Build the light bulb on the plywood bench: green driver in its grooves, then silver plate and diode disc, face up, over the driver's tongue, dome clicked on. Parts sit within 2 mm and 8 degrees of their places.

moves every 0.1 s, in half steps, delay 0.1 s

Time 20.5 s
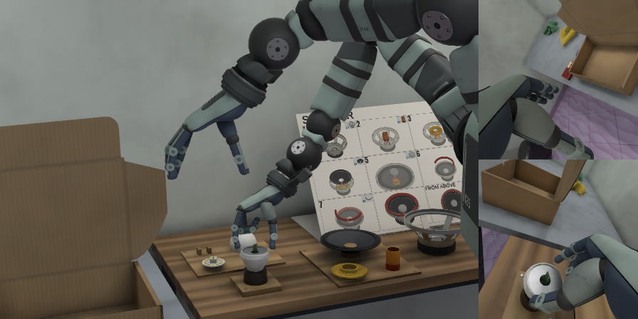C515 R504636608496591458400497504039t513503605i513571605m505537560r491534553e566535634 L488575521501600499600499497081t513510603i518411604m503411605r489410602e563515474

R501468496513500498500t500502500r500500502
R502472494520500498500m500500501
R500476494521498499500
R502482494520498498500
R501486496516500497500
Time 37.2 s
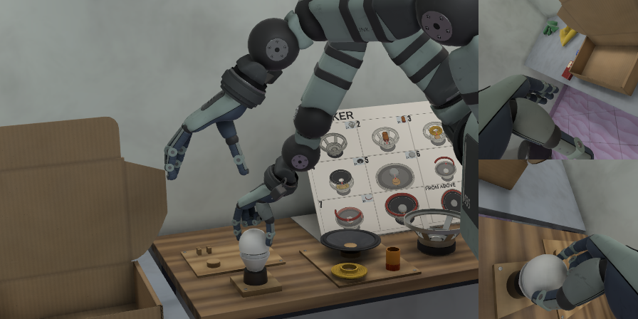C515 R504634607501600499415501552034t513508605i513572605m505537555r491535549e556522587 L488575521501600499600499497081t513510603i518411604m503411605r489410602e563515474

hold
hold
R502500501
R502504501
R502508501
R503508499
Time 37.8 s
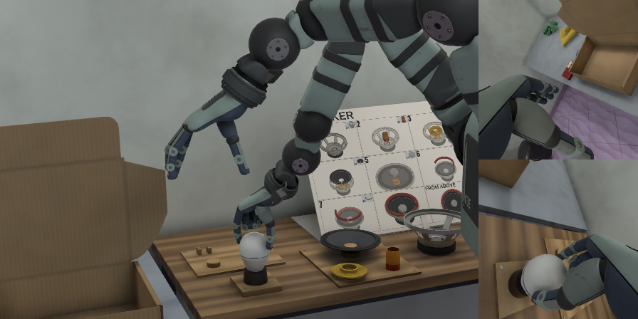C515 R504635607501600499415501552034t513508605i513572605m505537555r491535549e554523587 L488575521501600500600499497081t513510603i518411604m503411605r489410602e563515474

R503512499
R503516499
R502518501 L500500500
R503518499
R504522499
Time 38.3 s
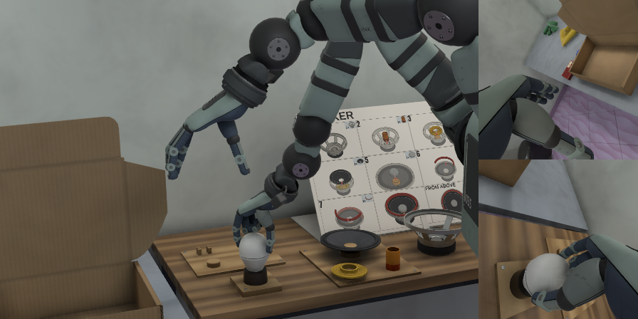C515 R504637607500600500415500552035t513507605i513572605m505537554r491535549e553525587 L489575521501600500600499497081t513510603i518411604m503411605r489410602e563515474

R504526499
R504530499
R504532499
R499500502500500500500
hold
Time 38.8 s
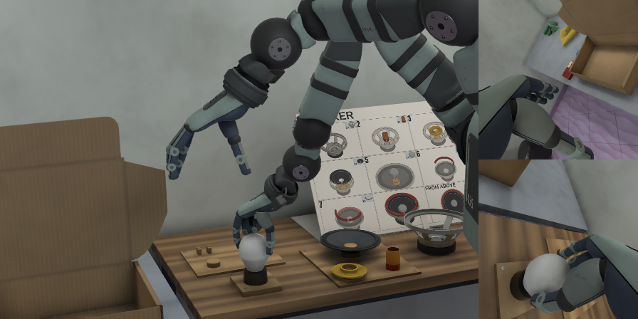C515 R503638607499600500415499552036t513505604i513570605m505537552r491535549e551526587 L489575520500600500600500497081t513510603i518411604m503411605r489410602e563516474

hold
hold
hold
hold
R500500500500500500500
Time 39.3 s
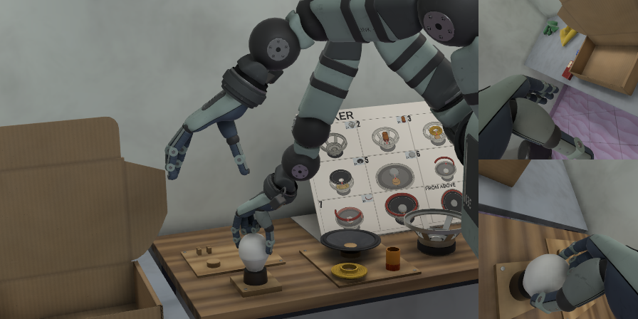C515 R503637607499600500415499552036t513505604i513570605m505537555r491535549e552525587 L489575521501600500600499497081t513510603i518411604m503411605r489410602e563515474

hold
R502500501
hold
Rt500507500i500496500m500500499r500501499
R502502501500502500500t500502500i500499500m500500499r500501500
R502504501t500499500i500501500m500500501r500499500
Rm500500501r500499501
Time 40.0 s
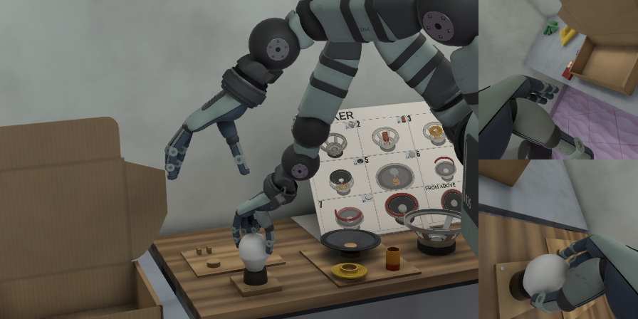C515 R503637607500600500415500553037t513505604i513570605m505537554r491535548e552525587 L488575521501600500600499497081t513510603i518411604m503411605r489410602e563515474

R502502501t500499500i500501500m500500501
Ri500501500
Rt500497500i500504500
R502500501t500493500i500508500m500499503r500500502
R503494499t500489500i500511500m500500505r500499504
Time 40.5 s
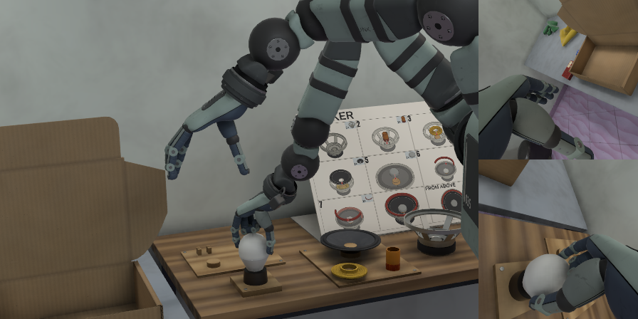C515 R503637607500600500415500553040t513502604i513573605m505537554r491534549e552525587 L488575521501600500600499497081t513510603i518411604m503411605r489410602e563515474

R503476499i500510500m500500505r500499505
R503454499499498502500t500497500m500500505
R504430499m500500504
R504416501r500500501
R502418501
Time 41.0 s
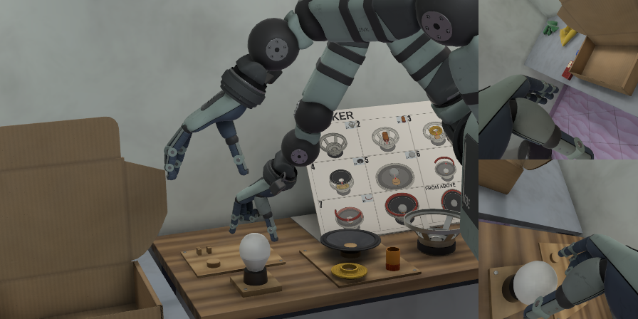C515 R503628607499600500415499552055t513492604i513584605m505536561r491533554e560519587 L488575521501600499600499497081t513510603i518411604m503411605r489410602e563515474

R503430499
R501446498
R500462500r500500501
R502480501
hold
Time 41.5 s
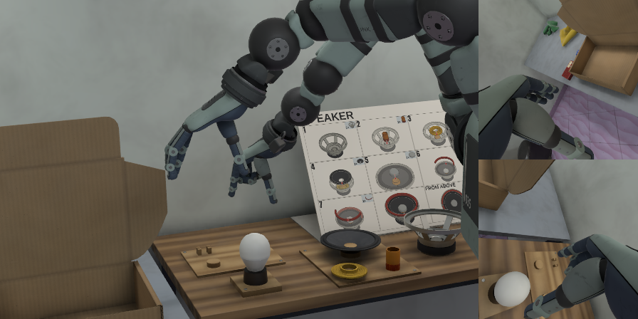C515 R503611607499600500415499552055t512493604i513584606m505537562r491533555e573511587 L488575521501600500600499497081t513510603i518411604m503411605r489410602e563515474

hold
hold
hold
hold
R502500501
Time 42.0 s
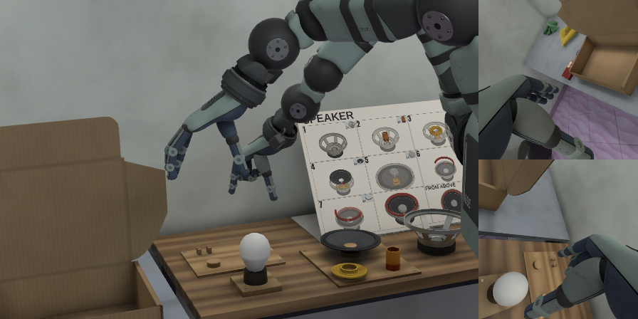C515 R503610607499600500415499552054t512493604i513584606m505537562r491533556e574511587 L488575521501600499600499497081t513510603i518411604m503411605r489410602e563515474

hold
hold
hold
hold
hold
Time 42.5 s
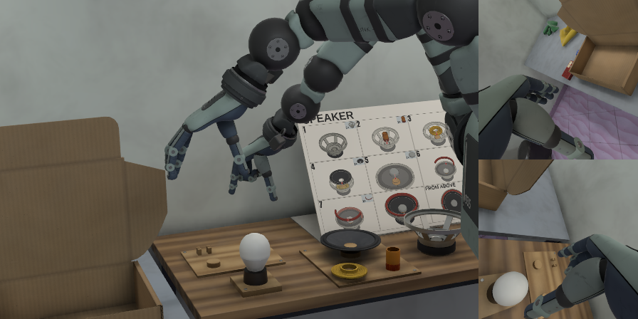C515 R503611608499600500415499552054t512493604i513584606m505537562r491533556e574511587 L488575521501600499600499497081t513510603i518411604m503411605r489410602e563515474

done
